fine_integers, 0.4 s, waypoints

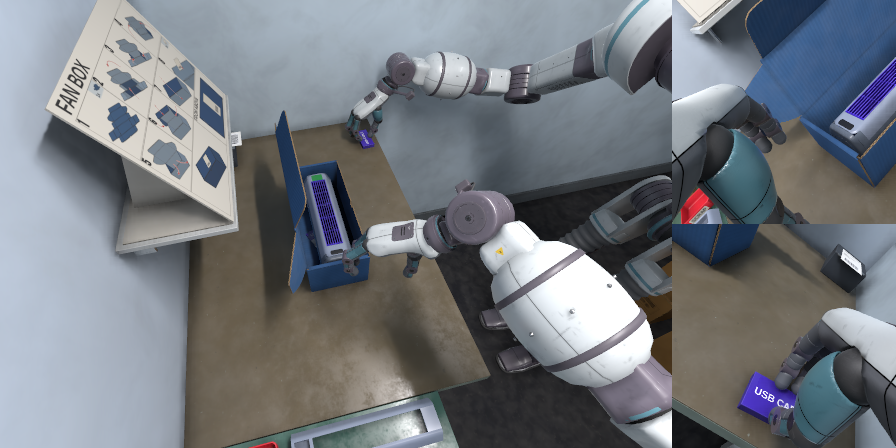R 617 -564 30, 1 0 -100, 99 15 1, 24, tips 21 38 151, 30 80 153, 5 85 153. L 711 97 211, 9 -2 -100, -96 26 -9, 92, tips 21 -2 153, 30 -114 154, 6 -115 155. Base. Camera 840 462 846, -6 -61 -79, -99 13 -3
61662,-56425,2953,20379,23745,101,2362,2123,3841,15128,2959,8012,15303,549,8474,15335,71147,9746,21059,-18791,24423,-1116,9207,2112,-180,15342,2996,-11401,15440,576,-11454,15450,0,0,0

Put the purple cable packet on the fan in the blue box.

61631,-56369,4090,20396,23772,76,871,2523,6641,14128,2958,6201,14707,595,7453,15023,71215,9684,21061,-18792,24424,-1101,9216,2088,-122,15352,2988,-11460,15430,573,-11414,15449,-4,9,0
